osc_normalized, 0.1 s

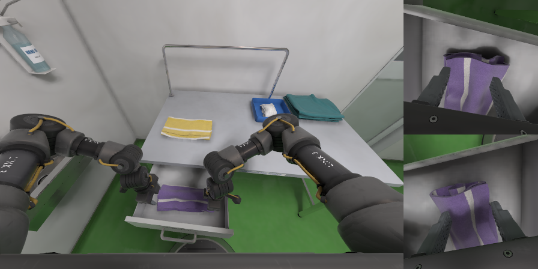R 330 -44 740, 6 9 -99, -99 10 -5, 60. L 354 216 740, 4 -10 -99, 99 -10 5, 60. Base. Head 0 47. Camera 130 0 1403, 68 0 -73, 0 -100 0

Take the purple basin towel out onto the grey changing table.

[-0.016, 0.060, -0.026, 0.038, -0.024, 0.000, -0.02, -0.031, -0.058, -0.027, -0.039, -0.016, -0.005, -0.02, 0.000, 0.000, 0.000, 0.000, 0.000]
